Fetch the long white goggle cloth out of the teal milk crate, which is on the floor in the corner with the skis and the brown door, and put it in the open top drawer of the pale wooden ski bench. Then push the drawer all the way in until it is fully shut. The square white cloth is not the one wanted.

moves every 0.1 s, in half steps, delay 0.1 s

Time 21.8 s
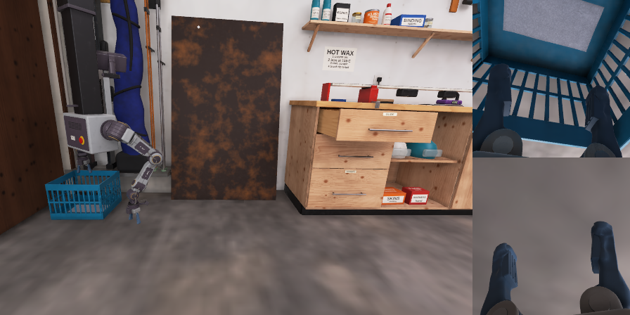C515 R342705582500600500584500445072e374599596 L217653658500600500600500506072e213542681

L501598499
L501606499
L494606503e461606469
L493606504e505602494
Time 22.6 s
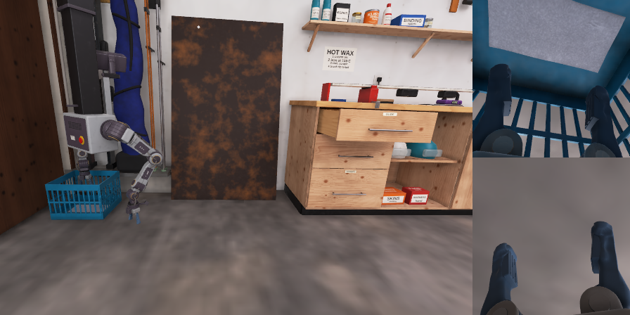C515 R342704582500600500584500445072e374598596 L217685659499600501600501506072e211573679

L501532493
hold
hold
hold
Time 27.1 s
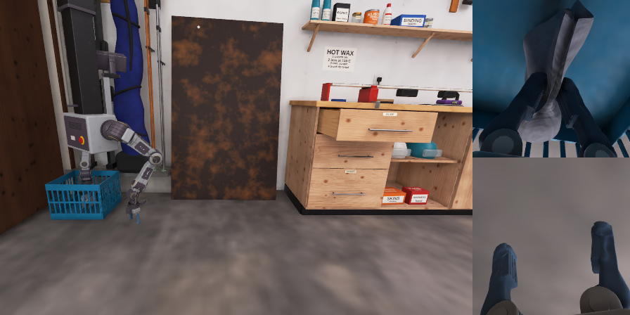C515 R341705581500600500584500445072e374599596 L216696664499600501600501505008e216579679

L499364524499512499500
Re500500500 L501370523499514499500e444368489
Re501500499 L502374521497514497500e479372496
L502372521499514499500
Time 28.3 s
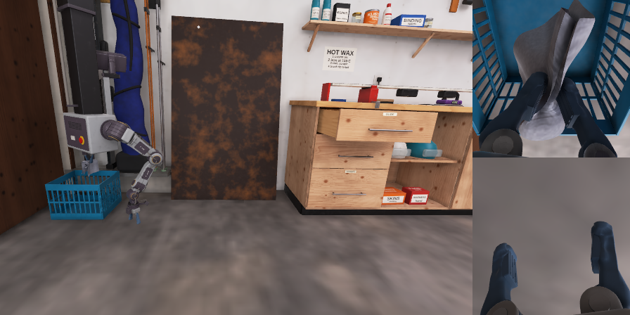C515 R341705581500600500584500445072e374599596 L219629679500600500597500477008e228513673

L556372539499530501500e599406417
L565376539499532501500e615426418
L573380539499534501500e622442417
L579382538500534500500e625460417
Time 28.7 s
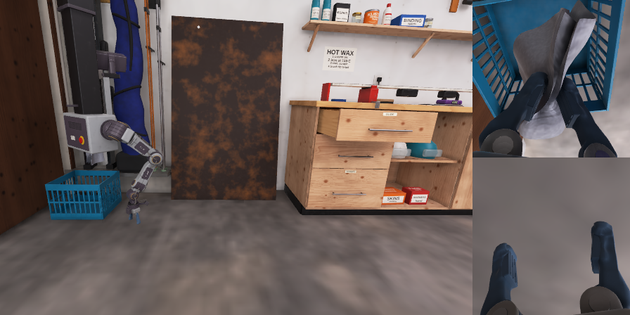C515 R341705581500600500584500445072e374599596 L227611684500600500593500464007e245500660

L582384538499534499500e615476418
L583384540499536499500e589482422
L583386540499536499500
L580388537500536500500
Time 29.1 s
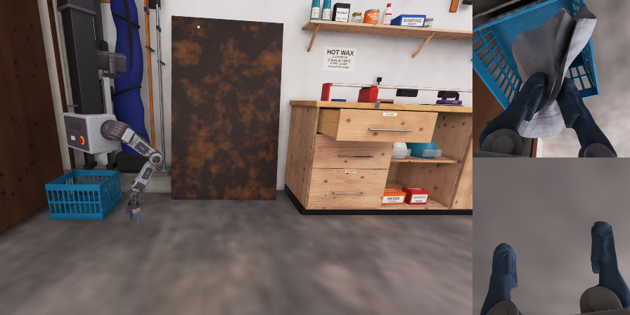C515 R342705581500600500584500445072e374599596 L242591691500600500584500446007e260496647

L576392536500534500500
L566406532500530500500
L555424526500524500500
L537448519500516500500
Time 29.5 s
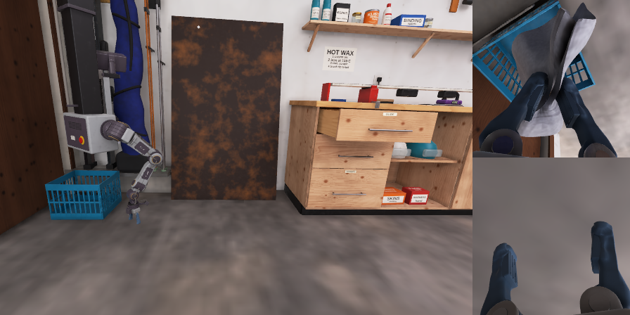C515 R342705581500600500584500445072e374599596 L252577696500600500575500434007e262494639

hold
hold
hold
L501498501
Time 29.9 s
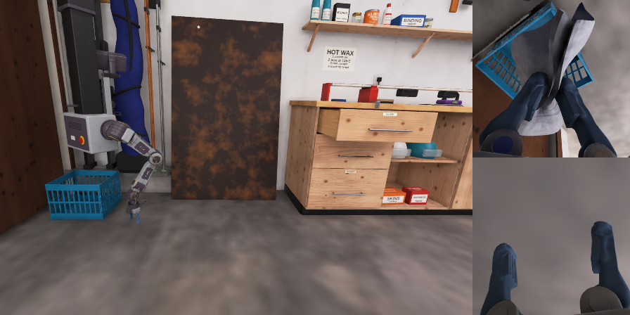C515 R341705581500600500584500445072e374598596 L255572698500600500571500430007e261494639

hold
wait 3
R500498500 L500498500
R500494500 L500494500
R500486500e499486501 L500486500e500486500
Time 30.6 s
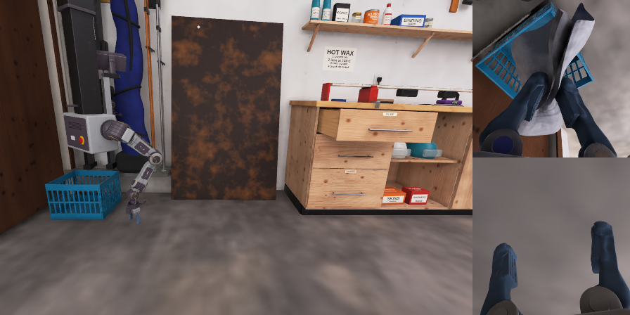C515 R341704581500600500584500445072e374598596 L255572698500600500571500430007e261494639

R500478500e499476501 L500476500e501476501
R500468500e497466500 L500466500e501464501
R500460500e499458499 L500458500e501456501
R500450500e500450500 L500450500e500450500
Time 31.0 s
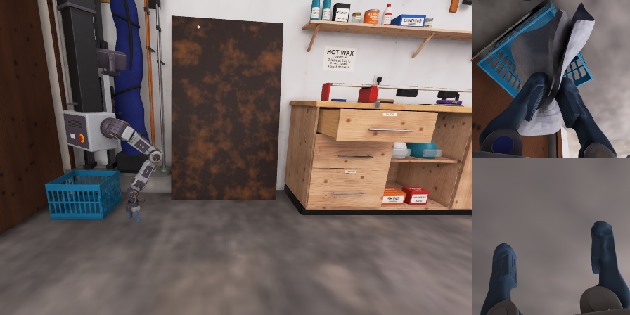C515 R341700581500600500584500445072e374594596 L255567698500600500571500430007e261489639

R500440500e503442500 L500442500e499446499
R500432500e506436503 L500434500e498442496
R500434500e506436503 L500434500e498442496
R500436500e503438503 L500436500e497442497
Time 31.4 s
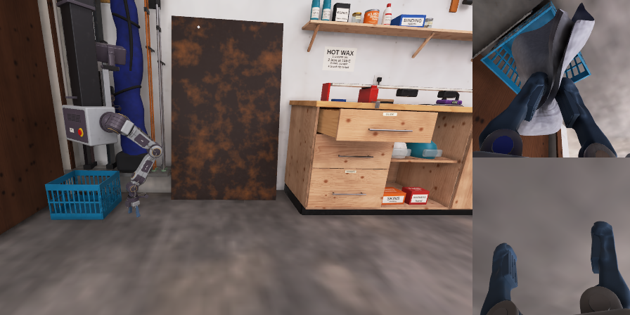C515 R341690581500600500584500445072e375584596 L255557698500600500571500430007e261480638

R500442500e501442501 L500440500e499444499
R500442500e500444500 L500442500e500444500
R500442500e500444500 L500442500e500444500
R500444500e500444500 L500446500e501444501
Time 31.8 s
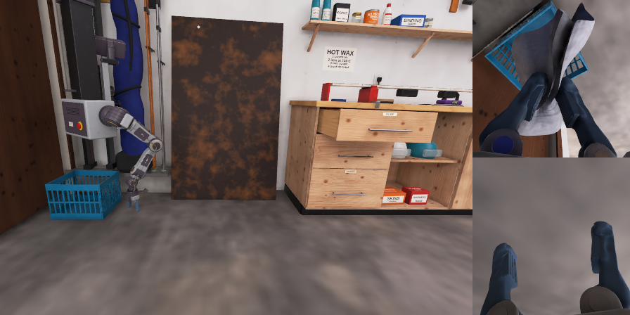C515 R341680581500600500584500445072e375575596 L255548698500600500571500430007e261471638

R500444500e500444500 L500444500e500444500
R500446500e499446499 L500446500e501444501
R500444500e500444500 L500442500e500442500
R500444500e500444500 L500444500e501442501
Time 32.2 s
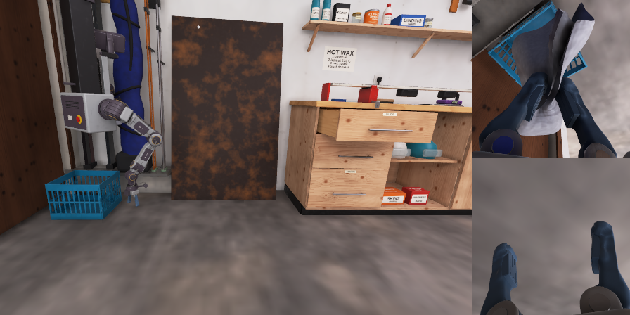C515 R341672581500600500584500445072e375566596 L255539698500600500571500430007e261463638

R500444500e499444499 L500444500e501442501
R500442500e500442500 L500442500e500442500
R500442500e500442500 L500442500e500442500
R500444500e500444500 L500444500e500442500
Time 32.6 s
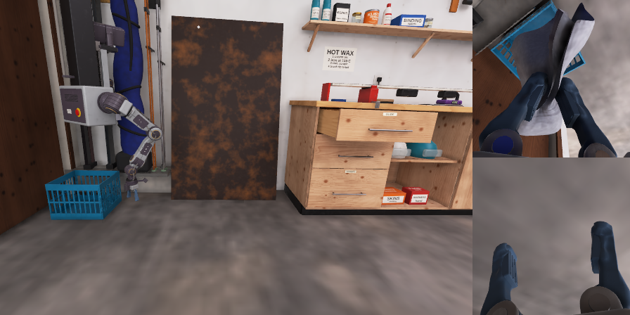C515 R341663581500600500584500445072e375557596 L255530698500600500571500430007e261453638

R500442500e500442500 L500442500e500442500
R500442500e500442500 L500442500e500442500
R500444500e500442500 L500442500e500442500
R500442500e500442500 L500442500e500442500
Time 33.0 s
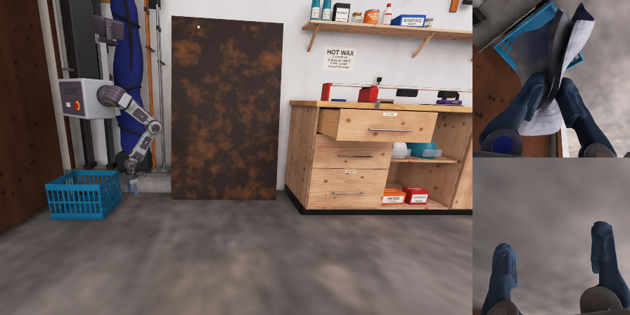C515 R342654581500600500584500445072e375548596 L255521698500600500571500430007e261444638

R500444500e500442500 L500444500e501442501
R500440500e500442500 L500442500e500442500
R500444500e500444500 L500444500e501442501
R500442500e500442500 L500442500e500442500
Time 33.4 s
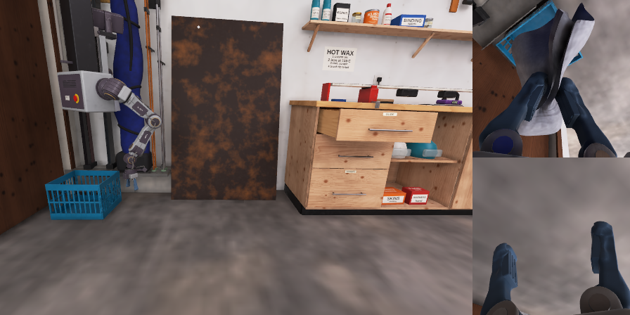C515 R341644581500600500584500445072e375539596 L255512698500600500571500430007e261435638

R500442500e500442500 L500442500e500442500
R500442500e500442500 L500442500e500442500
R500444500e500442500 L500442500e500442500
R500442500e500442500 L500442500e500442500
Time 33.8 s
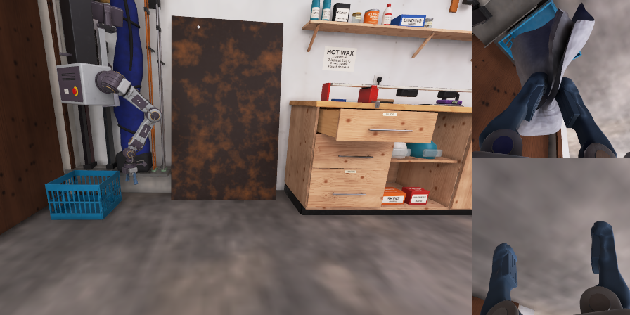C515 R342635581500600500584500445072e375530596 L255503698500600500571500430007e261426638

R500442500e500442500 L500442500e500442500
R500442500e500442500 L500442500e500442500
R500442500e500442500 L500442500e500442500
R500444500e500442500 L500442500e501442501
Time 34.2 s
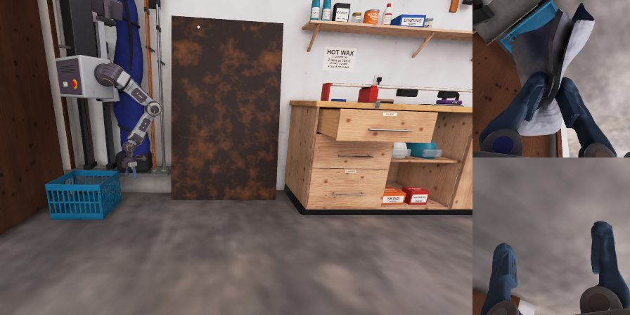C515 R342626581500600500584500445072e375521596 L255494698500600500571500430007e261417638

R500442500e500442500 L500442500e500442500
R500444500e499444501 L500444500e501442501
R500448500e496446499 L500448500e502444504
R500456500e494452497 L500456500e503446506
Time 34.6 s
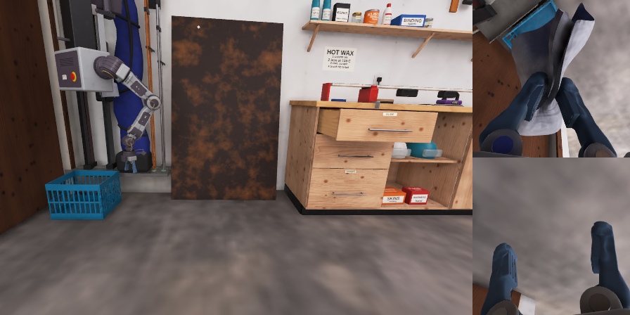C515 R342617581500600500584500445072e375512596 L255485698500600500571500430007e261408638

R500466500e494462497 L500466500e503456506
R497474500e496472499 L500476500e502470504
R500484500 L500484500
hold
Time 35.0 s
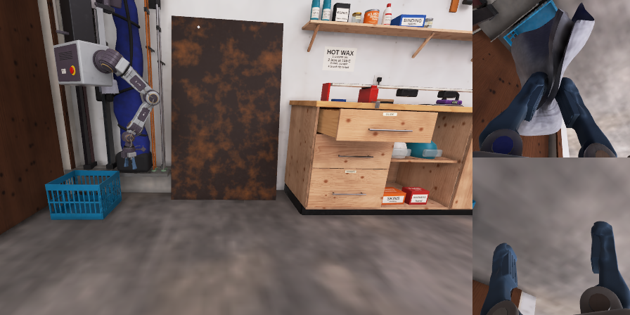C515 R341613581500600500584500445072e374507596 L255481698500600500571500430007e262402639

hold
hold
hold
hold
E491498
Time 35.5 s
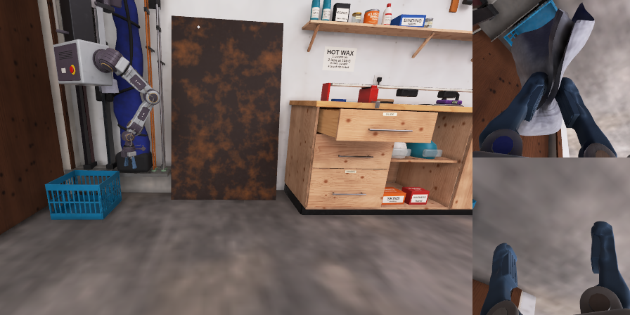C515 R342613581500600500584500445072e374507596 L255480698500600500571500430007e262402639

E471494
E442488
E411482
E382477
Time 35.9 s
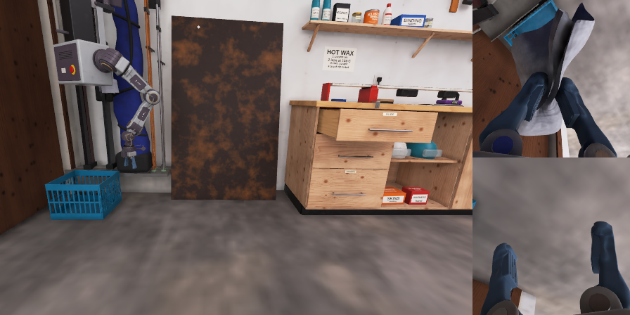C515 R342613581500600500584500445072e374507596 L255480698500600500571500430007e262402639

E360472
E344469
E338467
E340468
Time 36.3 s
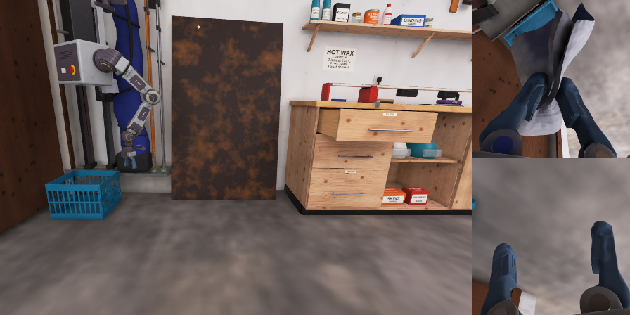C515 R342613581500600500584500445072e374506596 L255480698500600500571500430007e262402639

E351470
E370474
E396479
E428485
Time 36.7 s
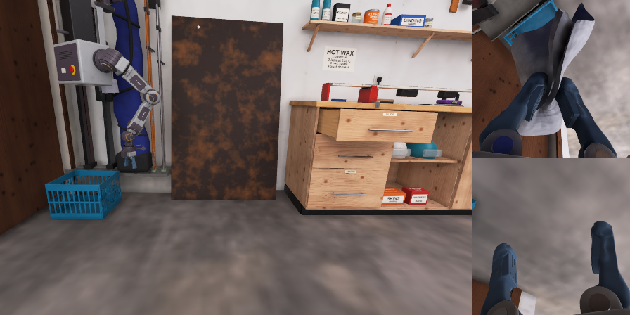C515 R342613581500600500584500445072e374506596 L255480698500600500571500430007e262402639

hold
hold
hold
hold
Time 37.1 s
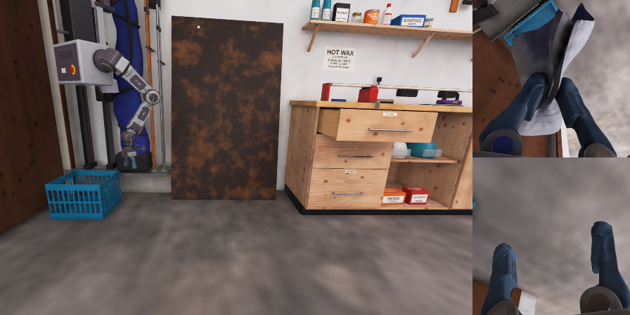C515 R342612581500600500584500445072e374506596 L255480698500600500571500430007e262402639

hold
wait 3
B501498500
B503495499
B505491499
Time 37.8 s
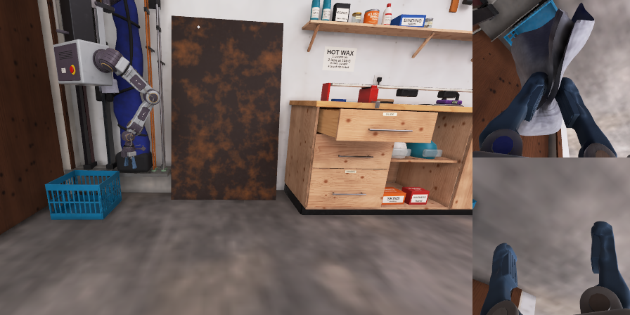C515 R342613581500600500584500445072e375506596 L256480698500600500571500430007e263402639

B506488499
B507485498
R500500500 B509483498
B511480497
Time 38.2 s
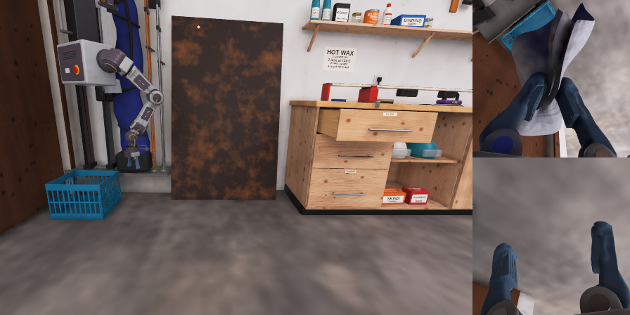C515 R349613580500600500583500445072e382506595 L263480697500600500571500430007e270402638

B512476497
B513473497
B515471497
B517468496
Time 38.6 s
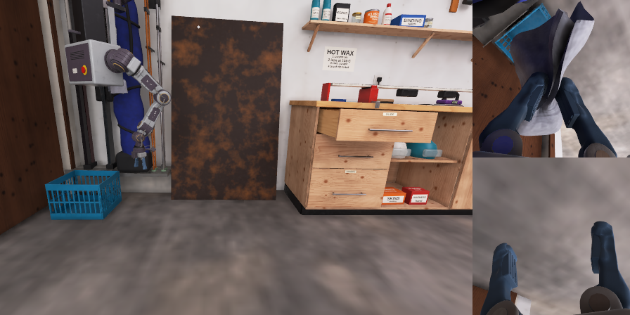C515 R361613578500600500583500444072e394507592 L277480696500600500570500429007e282402637

B518465495
B519462495
B521460495
B522458495
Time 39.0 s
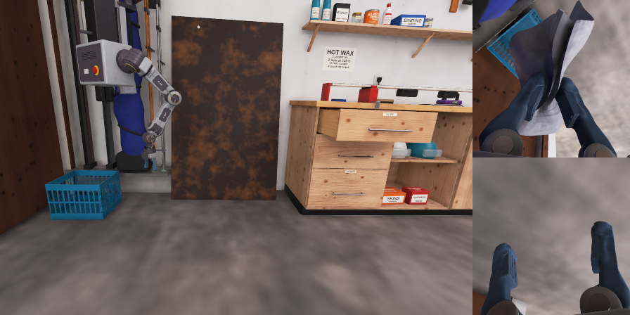C515 R379613575500600500582500443072e412507589 L296480694500600500569500428007e301402635

B523455495
B524452494
B525450494
B527448493
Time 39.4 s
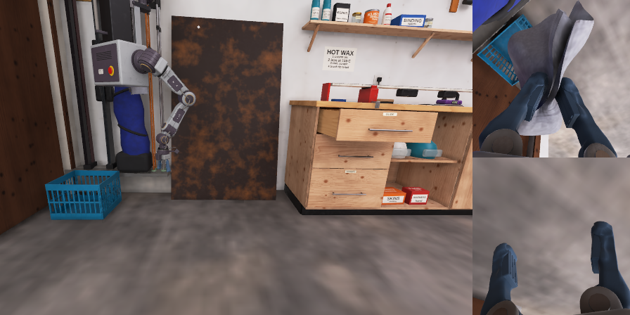C515 R401613571500600500581500441072e434507584 L321480691500600500568500427007e324402632

B528446493
B529444493
B529443493
B530441493
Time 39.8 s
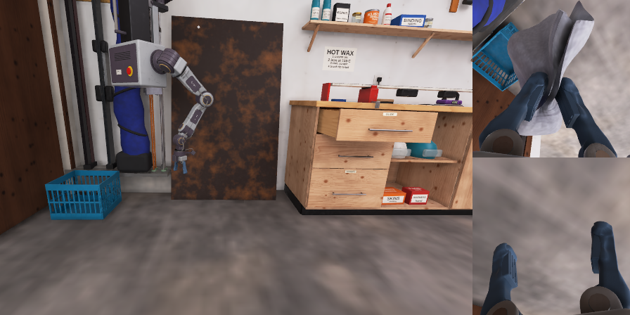C515 R428613566500600500580500440072e461507578 L349480688500600500566500425007e352402628

B531439493
B532438492
B532437492
B533435492
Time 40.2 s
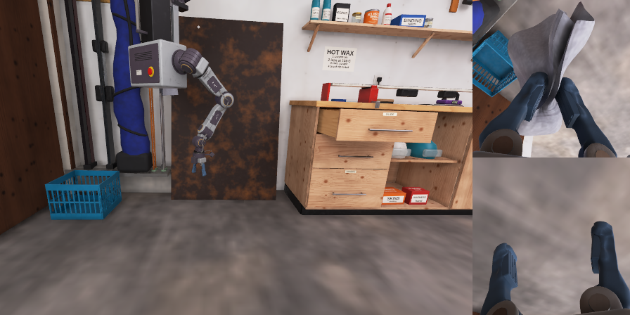C515 R457613560500600500578500438072e490507571 L381480683500600500565500424007e382402624

B534434492
B534433492
B534432491
B535431491
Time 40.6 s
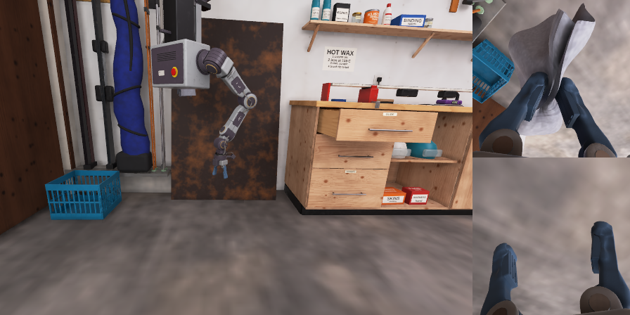C515 R488613552500600500577500436072e522506562 L415480677500600500563500422007e415402617

B535431491
B535431492
B535431492
B536431492
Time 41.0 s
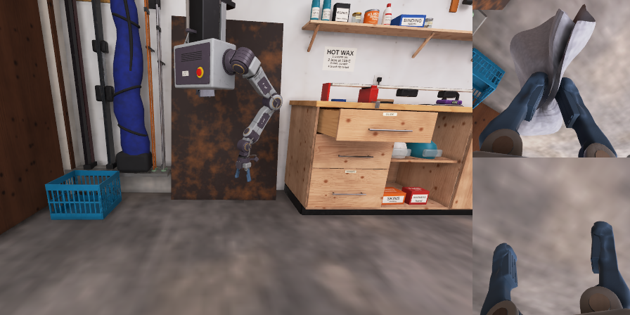C515 R520613543500600500575500434072e554506552 L451480670500600500561500421007e449402610

B536431491
B535430491
B535431491
B535431492
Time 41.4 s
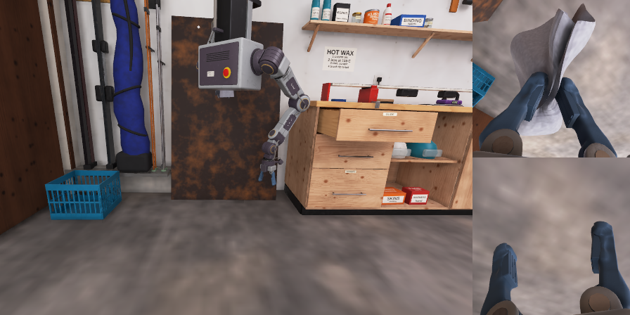C515 R556612531500600500573500432072e586506542 L490480661500600500559500419007e483402602

B535432492
B534433492
B534434491
B533435492
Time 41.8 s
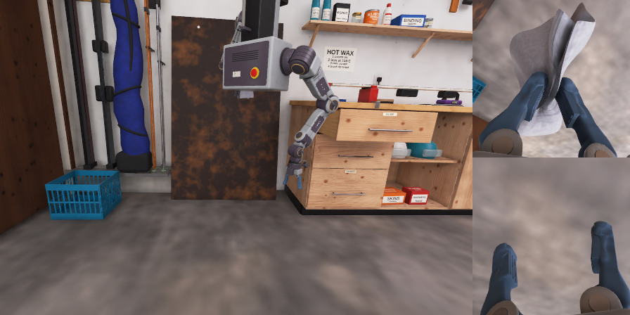C515 R586613521500600500571500430072e617506531 L524480652500600500556500417007e515402594

B533436492
B532437492
B531438492
B530440493
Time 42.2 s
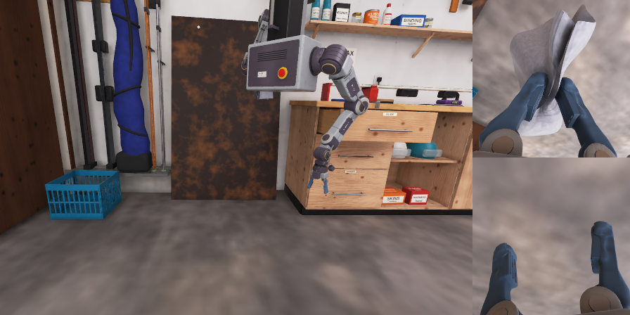C515 R611612512500600500570500429072e646506519 L552480644500600500555500416007e545402585

B530442493
B529443493
B528445493
B527447494
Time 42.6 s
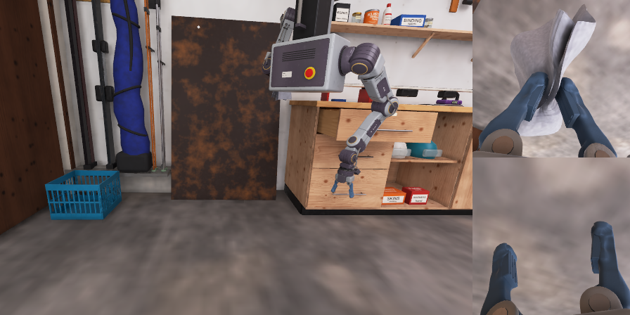C515 R640612501500600500568500427072e672506509 L584480634500600500553500415007e573402576

B526450494
B525452494
B524454494
B522456494
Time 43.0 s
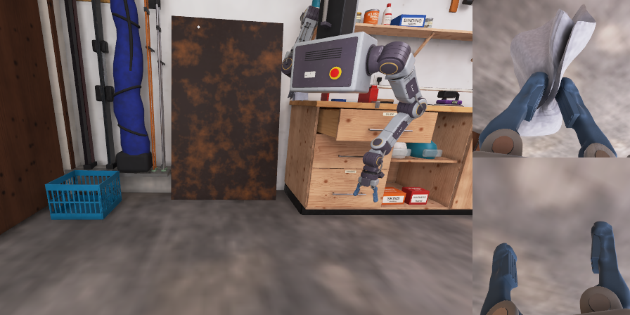C515 R661612492500600500567500426072e694506499 L607480627500600500551500414007e596402569

B521459495
B520461495
B519464496
B517467496
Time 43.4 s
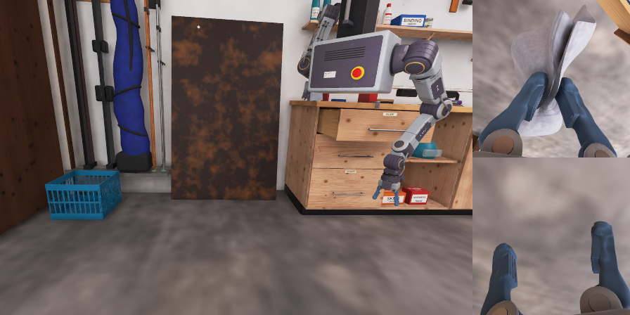C515 R676612486500600500566500425072e711506491 L624480621500600500550500414007e614402562

B516470496
B514472496
B513475497
B511478498
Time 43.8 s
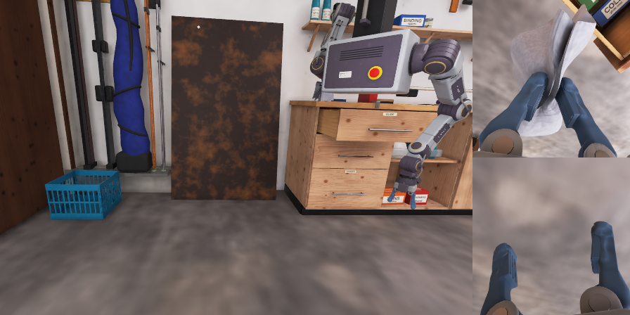C515 R689612480500600500565500424072e724506485 L638480616500600500549500413007e628402557

B510481498
B508484498
B506487498
B505490499
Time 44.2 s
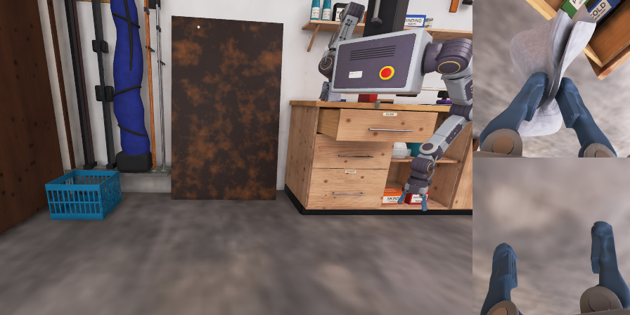C515 R696612477500600500565500424072e731506482 L646480613500600500549500413007e635402554

B504494499
B502497499
hold
hold
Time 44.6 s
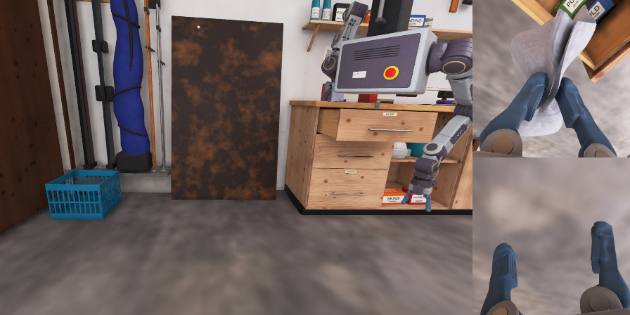C515 R698612476500600500565500424072e733506481 L648480612500600500549500413007e637402554

hold
hold
hold
hold
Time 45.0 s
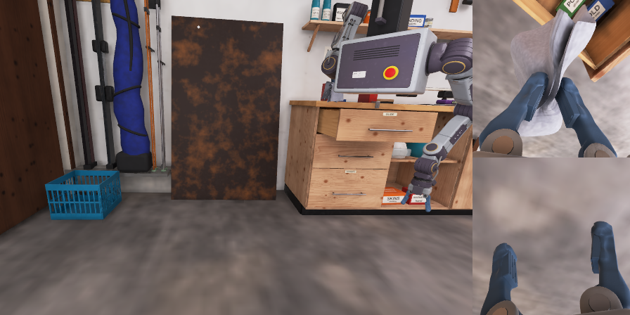C515 R698612476500600500565500424072e733506481 L648480612500600500549500413007e637402554

L527502505503500499500
L554504513506500501500
L593506521509500500500
L619508526513498500500
